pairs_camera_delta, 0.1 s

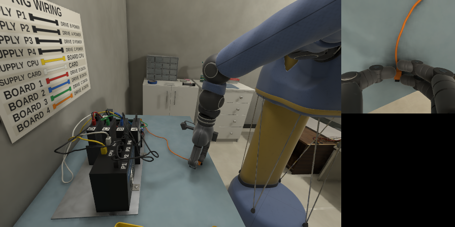R 100 192 597, -12 90 42, 45 -33 83, 4, tips 0 -15 158, 15 7 160, -15 15 160. Base. Camera 1231, 7 -91 -41

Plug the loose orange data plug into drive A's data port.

position x=+12 y=-7 z=+11 rotation rx=+0.2 ry=-1.3 rz=-0.7 grip=-4 thumb thumb_x=+0 thumb_y=+6 thumb_z=-3 index index_x=+0 index_y=-6 index_z=-3 middle middle_x=+0 middle_y=-5 middle_z=-3 | base forward=+0 left=+0 turn_left=+0.0
